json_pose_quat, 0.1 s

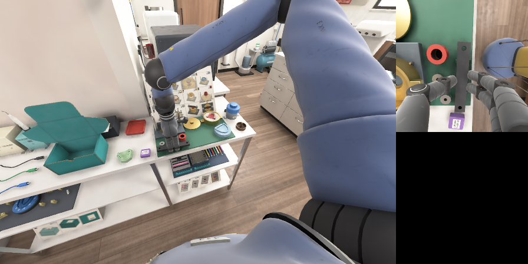R 582 -25 41, 0 0 -100, -100 3 0, 20, tips 0 -22 176, 15 20 178, -15 20 178. Camera 135 -27 559, 68 -20 -71, -28 -96 0
{"arm": {"position": [0.582, -0.025, 0.041], "rotation": [0.001, 0.698, -0.716, 0.001], "gripper": 0.020, "thumb": [0.000, -0.022, 0.176], "index": [0.015, 0.020, 0.178], "middle": [-0.015, 0.020, 0.178]}}

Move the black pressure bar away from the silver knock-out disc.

{"arm": {"position": [0.582, -0.037, 0.057], "rotation": [0.002, 0.698, -0.716, 0.001], "gripper": 0.006, "thumb": [0.000, -0.005, 0.168], "index": [0.015, 0.005, 0.172], "middle": [-0.015, 0.006, 0.173]}}
